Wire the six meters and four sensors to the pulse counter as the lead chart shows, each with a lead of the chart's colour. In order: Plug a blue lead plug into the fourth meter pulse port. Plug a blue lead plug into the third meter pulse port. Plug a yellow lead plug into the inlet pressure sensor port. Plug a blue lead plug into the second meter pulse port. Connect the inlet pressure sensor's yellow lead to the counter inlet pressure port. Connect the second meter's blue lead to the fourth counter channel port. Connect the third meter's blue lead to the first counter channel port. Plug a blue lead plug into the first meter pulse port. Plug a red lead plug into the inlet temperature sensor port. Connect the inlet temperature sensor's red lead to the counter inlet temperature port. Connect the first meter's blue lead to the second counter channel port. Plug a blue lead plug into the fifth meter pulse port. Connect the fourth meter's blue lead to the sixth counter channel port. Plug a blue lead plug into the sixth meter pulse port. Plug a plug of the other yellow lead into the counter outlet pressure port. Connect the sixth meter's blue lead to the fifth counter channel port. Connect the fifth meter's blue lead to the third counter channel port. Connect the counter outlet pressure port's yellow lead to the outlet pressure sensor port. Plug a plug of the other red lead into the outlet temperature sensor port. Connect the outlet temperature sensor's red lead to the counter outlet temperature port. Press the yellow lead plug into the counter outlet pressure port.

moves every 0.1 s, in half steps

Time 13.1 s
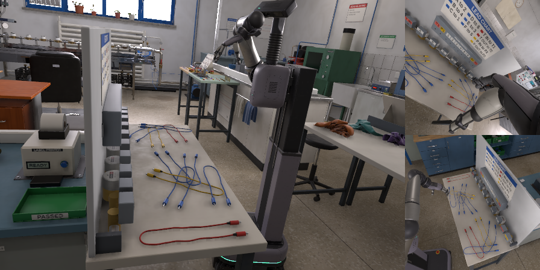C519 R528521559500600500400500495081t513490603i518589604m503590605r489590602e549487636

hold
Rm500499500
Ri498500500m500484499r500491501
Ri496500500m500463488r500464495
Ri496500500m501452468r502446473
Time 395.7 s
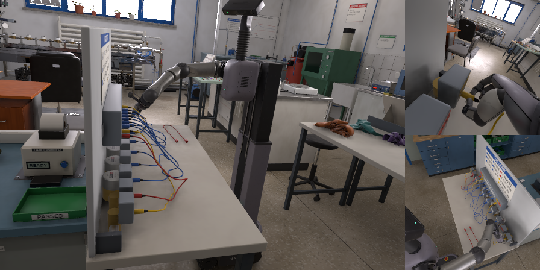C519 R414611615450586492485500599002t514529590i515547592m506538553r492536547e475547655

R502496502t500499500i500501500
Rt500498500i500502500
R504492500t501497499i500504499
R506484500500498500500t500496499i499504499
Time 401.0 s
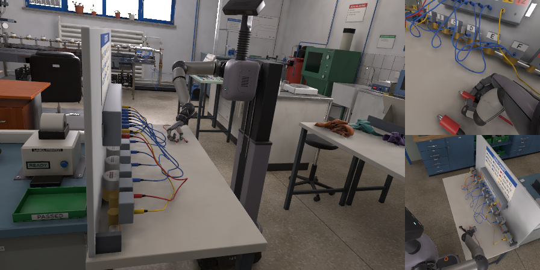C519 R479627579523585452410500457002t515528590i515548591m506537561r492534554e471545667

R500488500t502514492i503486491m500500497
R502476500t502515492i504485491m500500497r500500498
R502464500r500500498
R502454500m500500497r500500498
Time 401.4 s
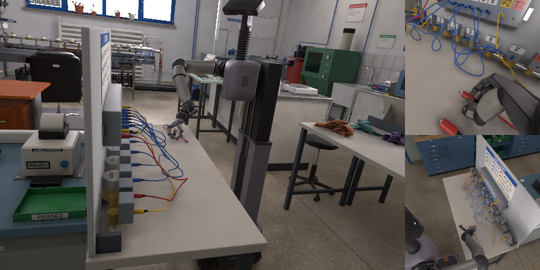C519 R479623579523585452410500457001t515528590i515547592m506537557r492534551e471542667

R502450500r500500498
R502454500
R502464500m500500498r500500498
R500478498
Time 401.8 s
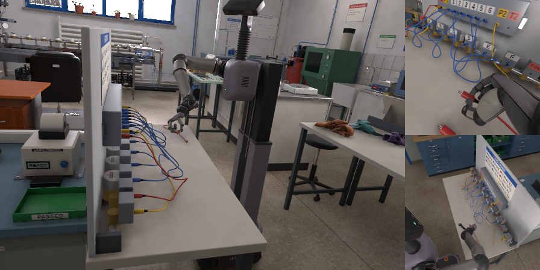C519 R479615579523585452410500457001t515528590i515547592m506537555r492534549e471535668

hold
Rm500501498r500501499
hold
hold
B500504500
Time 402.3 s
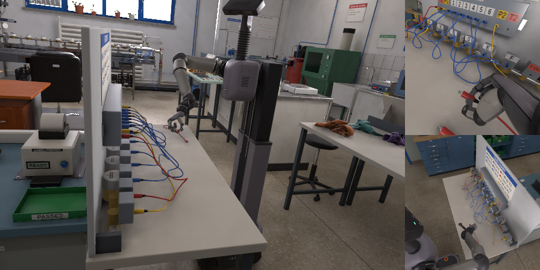C519 R479614579523585452410500457002t515528590i515547592m506538553r492535548e471534668

Rr500501499 B499517499
B499532499
B498542499
B498542499
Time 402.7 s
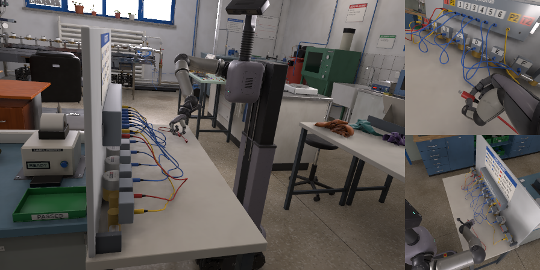C519 R483614565523585452409500458002t515528590i515547592m506538553r492536547e475534656

B499533499
B500517499
hold
hold
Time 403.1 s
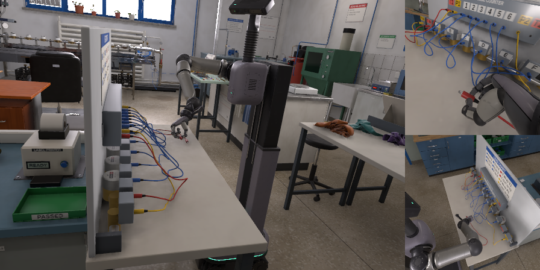C519 R485614559522585452409500458002t515528590i515547592m506538553r492536547e477534648

hold
hold
R504500496
hold
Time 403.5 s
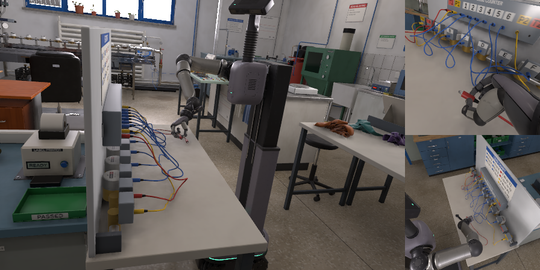C519 R485614559522585452409500458002t515528590i515547592m506538553r492536547e477534649

hold
hold
hold
R506496500
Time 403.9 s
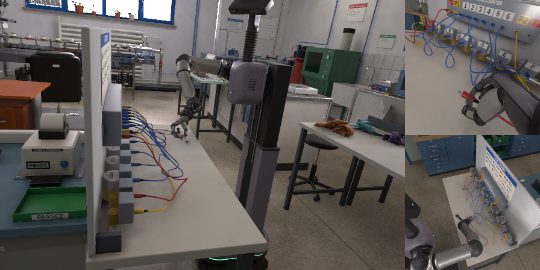C519 R485614560522585452409500458002t515528590i515547592m506538553r492536547e477534649

R510492501500502500500t502516491i504484489
R521482507500510500500
R529474512500518500500
R531468520502530502500
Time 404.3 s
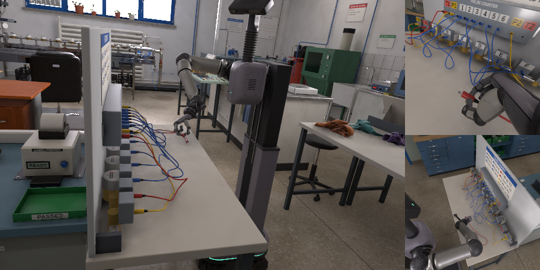C519 R488611561519585451407500464002t515528590i515547592m506538553r492536547e477533648

R522466529502540502500
R500472534502544500500
R477482538502546500500
R455490541502546500500
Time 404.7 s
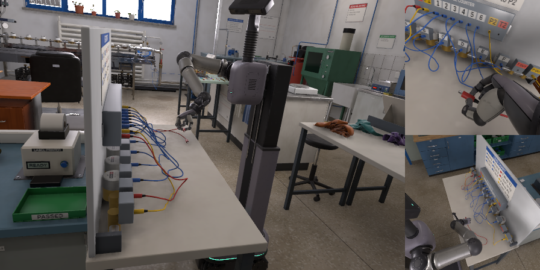C519 R487607567505585448400500491002t515528590i515547592m506538553r492536547e478531648

R443494544502548500500
R437496545502548500500e495506520
R435496545502546502500e495508520
R435496545502546502500
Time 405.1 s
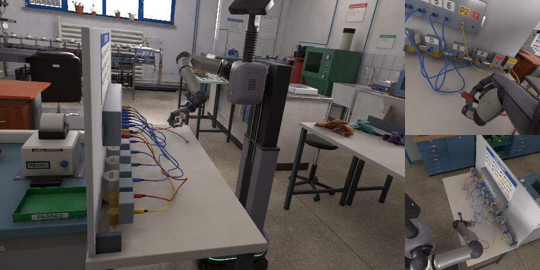C519 R476606574492586449401500517002t515528590i515547592m506538553r492536547e477531651

R435496543502546500500
R435496543502548500500
R433496543502548500500
R435496545502546500500
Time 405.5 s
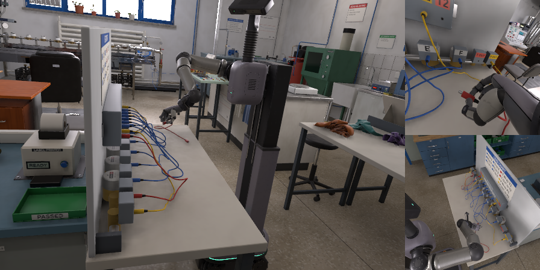C519 R462605583476586456412500548002t515528590i515547592m506538553r492536547e476532654

R435496543502546500500
R435496543500546500500
R435496543500548500500
R435496543502548500500
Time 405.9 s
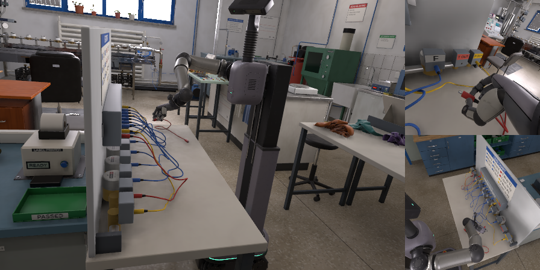C519 R450605592465587465430501571002t515528590i515547592m506538553r492536547e476533656

R435496541502546500500
R437498539502546500500
R438502532502546500500
R437510522500546500500
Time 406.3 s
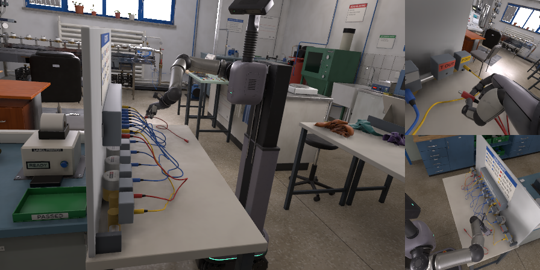C519 R438605599457587477453500588002t515528590i515547592m506538553r492536547e476535655

R437518510500546500500
R440524498500544500500
R449524492502540500500
R467518492500528500500
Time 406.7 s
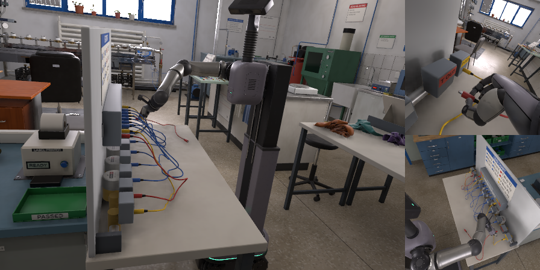C519 R428609599453588488475500597002t515528590i515547592m506538553r492536547e477542645

R484510495500514500500
R492504499
hold
hold
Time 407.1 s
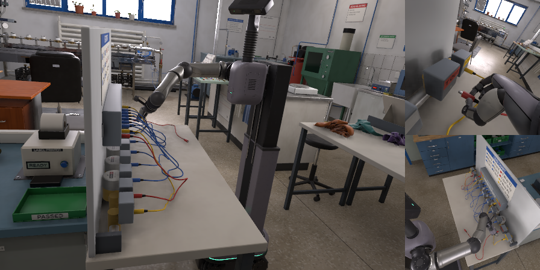C519 R425611599453588491481500598002t515528590i515547592m506538553r492536547e479544642

hold
R492498499500498502500
R484498497
R478498496498498502500
R477498494
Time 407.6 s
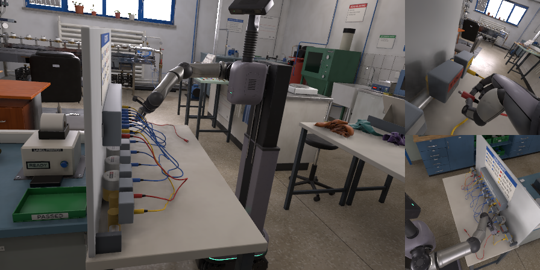C519 R422611598452587491480500598002t515528590i515547592m506538553r492536547e479545641

R479496493
R483496493
R488496497
R492498497
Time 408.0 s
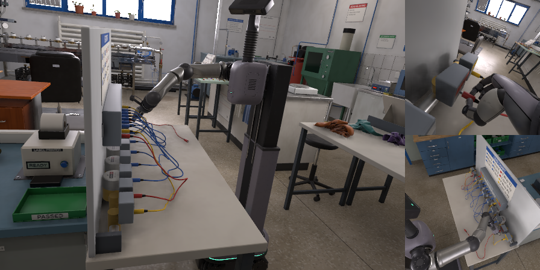C519 R420611598452587490480500598002t514528590i515547592m506538553r492536547e480546639

hold
R496500498
hold
Rt504519489i504482487
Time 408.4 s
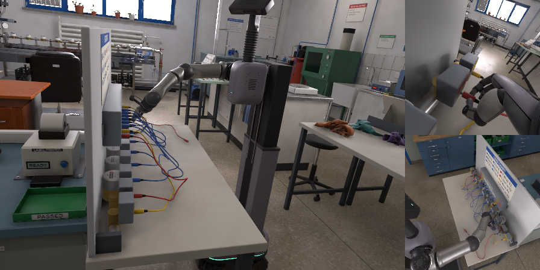C519 R419611598452587490480500598002t514528590i515547592m506538553r492536547e480546639

R494498496t505522485i505479483
R491498493
R487498491t505524484i506477482
R483498491
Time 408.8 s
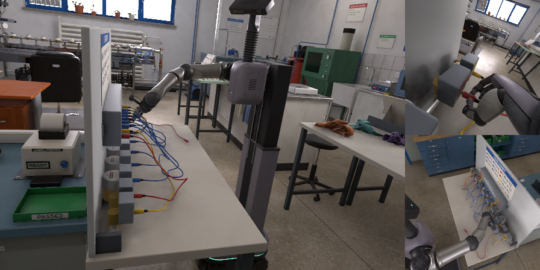C519 R419611597452587490480500598001t514529590i515548592m506538553r492536547e480547638

R481500491
R479500491
R483500491
R485498491
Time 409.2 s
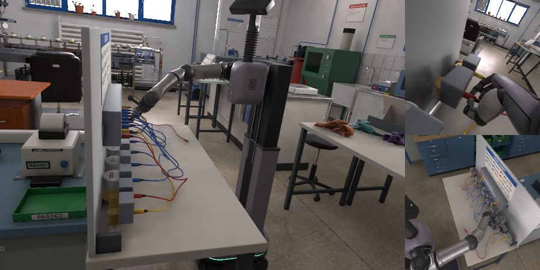C519 R418611597452587490480500598000t513530590i515548593m506538553r492536547e481548636

hold
Rt505522485i506476480
R492500497
R500500500
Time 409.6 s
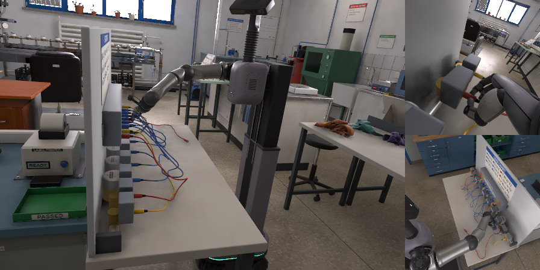C519 R418611597452587490480501598000t512530590i515548593m506538553r492536547e481548636

R504500502
R506500504
R506500502
hold
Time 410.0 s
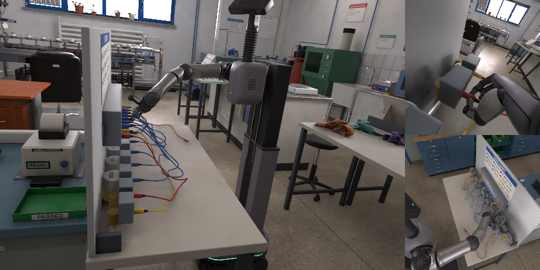C519 R418611597452587490480500598001t514529590i515548593m506538553r492536547e480546638

Rt504519487i505479484
Rt503515490i504483488m500501499r500501499
Rt503517489i504482487
Rt502513492i503486491
Rt500505498i501495498m500499501r500499501
Rt500499500i500501500m500499501r500499501
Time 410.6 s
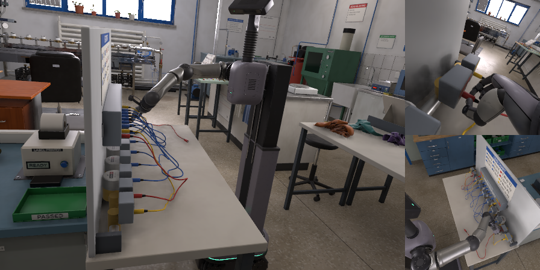C519 R418611597452587490480500598002t514528590i515548593m506538552r492536547e480546638

R502498500t500498500i500502500
Rt500497500i500503500
Rt500496500i500504500
Rt500492501i499509499m500499504r500499504
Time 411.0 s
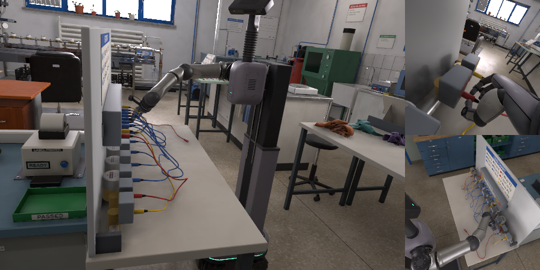C519 R418611597452587490480500598006t514526590i515551593m506538553r492536547e480546638

Rt500496500i499507499m500498506
Ri499504499m500498506r500500505
Rm500500505r500499505
Rm499501504
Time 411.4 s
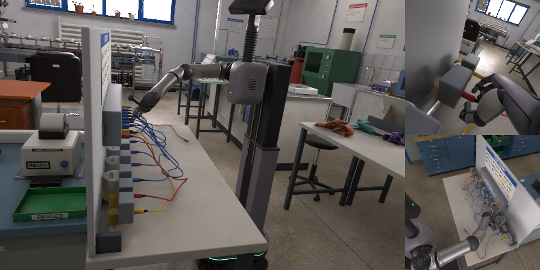C519 R418611597452587490480500598012t514522591i514557592m506536559r492535552e480546638

Rr500499503
R502496500
R504490500m500500501
R504482500
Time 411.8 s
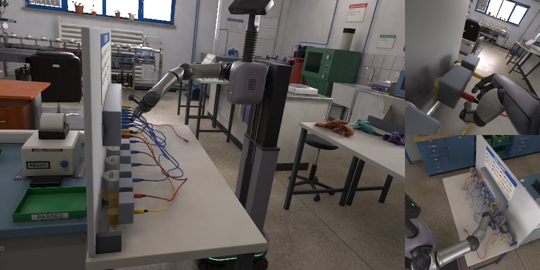C519 R418610597452587490480500598013t514522590i514557592m505536562r492534555e480546638

R508466501500494500500
R512450503500486500500e485464539
R517434507500472502500e482448561
R521428507500464502500e485442571
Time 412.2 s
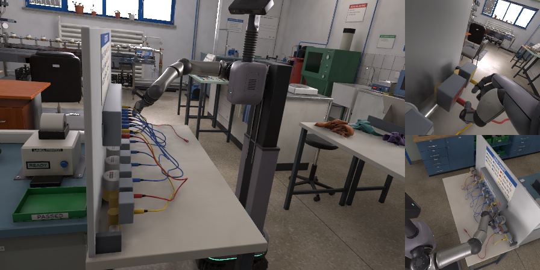C519 R420603598453587486472500596013t514522590i514557592m505536562r492534555e478540644

R528430506500458502500
R538438503500456500500
R546456501500454500500
R552478498500454500500
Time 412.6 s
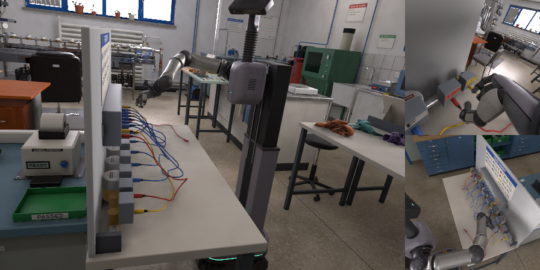C519 R426592598457586474447500585013t514522590i514557592m505536562r492534555e476530657

R560502496500456500500
R564516494500456500500
R566522491500456500500
R568524491500456500500
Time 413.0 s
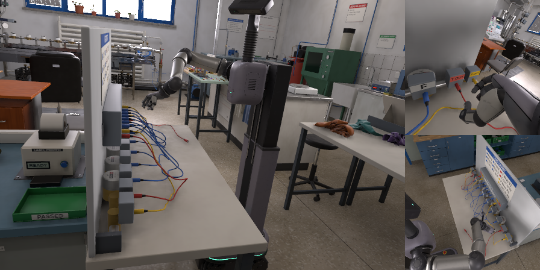C519 R437593597466586463426500567013t514522590i514557592m505536562r492534555e477527666

R568526491500456500500
R568526491498454500500
R567526489498454500500e502510532
R567526489498456500500e502512528
